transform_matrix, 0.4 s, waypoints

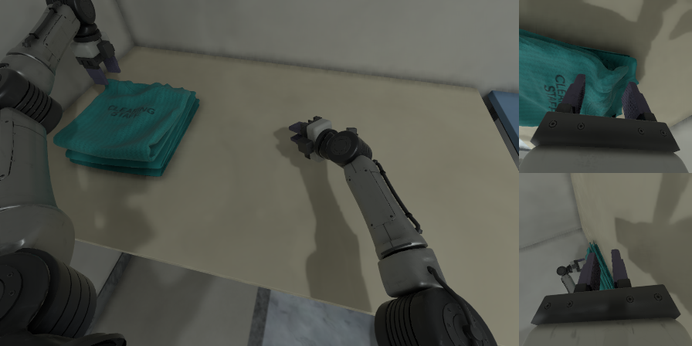R 589 333 65, 12 91 -41, -5 -40 -91, 21. L 294 856 112, -4 -4 -100, 76 65 -5, 60. Base. Head 49 54. Camera 208 55 519, 38 44 -81, 75 -66 0
right matrix: 0.992 -0.053 0.117 0.589 -0.129 -0.402 0.907 0.333 -0.001 -0.914 -0.405 0.065; gripper: 0.021
left matrix: -0.651 0.758 -0.042 0.294 0.759 0.650 -0.035 0.856 0.001 -0.055 -0.998 0.112; gripper: 0.060
base: 0.000 0.000 0.000
head: 0.852 0.950

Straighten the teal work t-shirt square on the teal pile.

right matrix: 0.992 -0.053 0.118 0.590 -0.129 -0.402 0.907 0.332 -0.001 -0.914 -0.405 0.065
left matrix: -0.648 0.759 -0.066 0.285 0.761 0.646 -0.056 0.845 0.000 -0.087 -0.996 0.126; gripper: 0.055
